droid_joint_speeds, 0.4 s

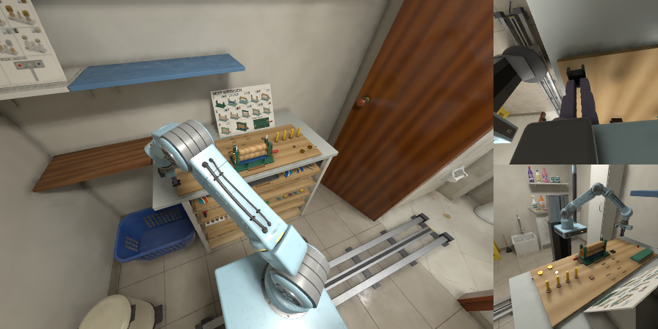R joints -33 50 -5 79 -11 61 -85, 592 302 931, 0 0 -100, 100 8 0, 7. Torso joints 553. Base. Camera 16 157 1542, 65 -25 -72, -35 -94 0

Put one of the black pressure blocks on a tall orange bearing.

[0.19, -0.26, -0.23, 0.24, 0.13, 0.06, 0.25, 1.00, 0.002, 0.000, 0.000, 0.000]
